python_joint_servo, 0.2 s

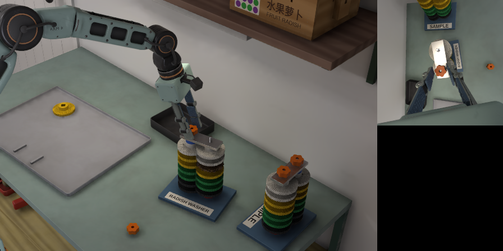R joints -10 42 -25 76 9 51 59, 675 -108 239, 22 -19 -96, -93 -34 -14, 41. Torso joints 423. Base. Camera -165 -939 1116, 57 57 -59, 71 -70 0
arm.servo_j([-0.169, 0.739, -0.432, 1.328, 0.164, 0.883, 1.028])
arm.gripper.move(0.041)
torso.move(0.423)
base.move(0.000, 0.000, 0.000)

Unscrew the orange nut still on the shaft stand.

arm.servo_j([-0.243, 0.799, -0.545, 1.261, 0.209, 0.966, 1.402])
